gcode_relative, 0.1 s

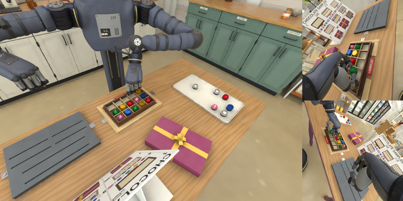R 500 -300 179, 0 0 -100, 50 87 0, 0, tips 17 35 107, 18 58 108, 7 43 74, -10 40 66, -21 39 60. L 445 30 36, 0 0 -100, -92 39 0, 13, tips 17 -27 106, 18 -66 108, 6 -44 67, -10 -41 59, -21 -41 54. Base. Camera 966 -67 515, -64 26 -72, 33 94 4

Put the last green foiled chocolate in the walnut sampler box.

T1 G91 G1 X0.0 Y0.0 Z0.0 A0.0 B0.0 C0.0 S1.0
T2 G91 G1 X-0.3 Y0.3 Z-5.3 A0.0 B0.0 C0.0 S9.8
